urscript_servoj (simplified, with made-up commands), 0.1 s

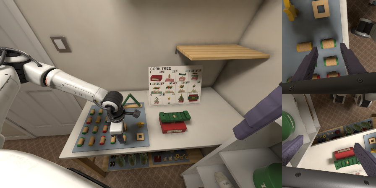R joints 136 51 -95 118 -50 102 -109, 310 -200 384, 0 0 -100, 0 100 0, 128. L joints 103 50 -125 128 -98 66 12, 338 207 68, 0 0 -100, -91 -42 0, 57. Torso joints 372. Base. Head 20 41. Camera 149 29 569, 71 26 -66, 35 -94 0
right: servoj([2.3681, 0.8880, -1.6658, 2.0660, -0.8717, 1.7847, -1.9095])
right: rq_move(0)
left: servoj([1.8002, 0.8684, -2.1736, 2.2313, -1.7175, 1.1469, 0.2126])
left: rq_move(142)
set_torso([0.372])
set_base([0.000, 0.000, 0.0000])
set_head([0.3537, 0.7142])

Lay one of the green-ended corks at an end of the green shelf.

right: servoj([2.3646, 0.8898, -1.6682, 2.0722, -0.8759, 1.7800, -1.9082])
left: servoj([1.7875, 0.8650, -2.1686, 2.2255, -1.7242, 1.1494, 0.2143])
set_torso([0.374])
set_base([0.000, 0.000, -0.0001])
